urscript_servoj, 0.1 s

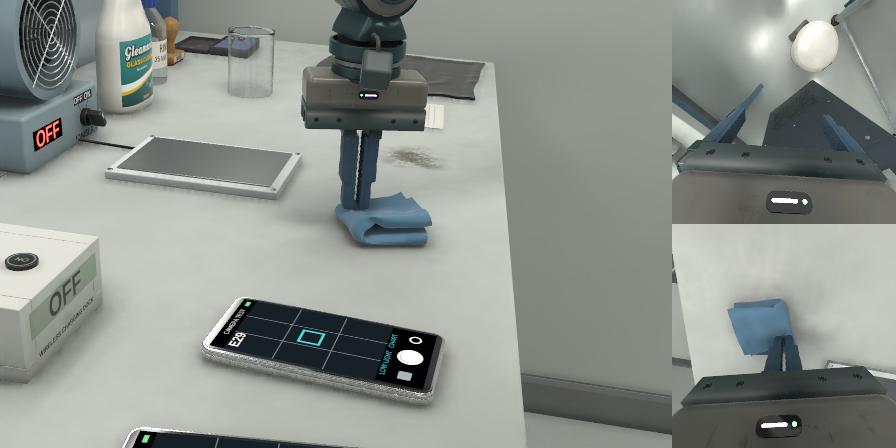R joints -24 65 81 68 -63 109, 331 -680 30, 0 0 -100, 89 -46 0, 4. L joints 42 0 53 0 -96 0, 724 239 96, 0 0 -100, 0 100 0, 110. Torso joints 929. Camera 771 -126 314, -55 -73 -41, -81 58 7
servoj([-0.4132, 1.1311, 1.4182, 1.1951, -1.0970, 1.8997]) # right
rq_move(245) # right
servoj([0.7410, 0.0006, 0.9297, -0.0001, -1.6701, -0.0003]) # left
rq_move(0) # left
set_torso([0.929])

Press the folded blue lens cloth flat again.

servoj([-0.4218, 1.1354, 1.4231, 1.2003, -1.0910, 1.9031]) # right
rq_move(239) # right
servoj([0.7413, 0.0006, 0.9288, -0.0002, -1.6696, -0.0002]) # left
